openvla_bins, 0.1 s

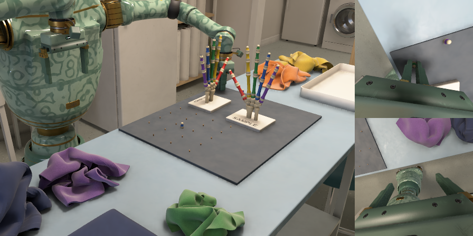R -308 -124 1067, -2 90 43, -65 31 -70, 110. L 188 -133 1613, -1 90 43, 33 41 -85, 11. Base. Camera 1391, 2 -90 -43

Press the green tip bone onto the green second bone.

128 128 128 128 128 128 255 125 118 123 128 126 128 0 128 128 128
